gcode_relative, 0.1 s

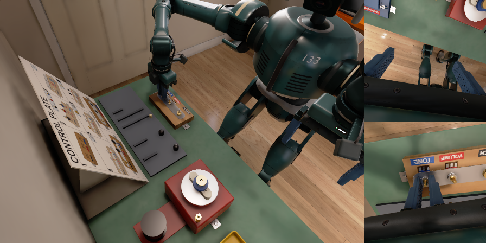R 363 -304 43, 0 0 -100, 1 100 0, 14. L 403 223 295, 0 0 -100, 0 -100 0, 110. Base. Camera 762 209 678, -45 -44 -78, -74 67 5

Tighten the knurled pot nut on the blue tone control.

T1 G91 G1 X-0.2 Y0.4 Z0.0 A0.0 B0.0 C-11.4 S0.0
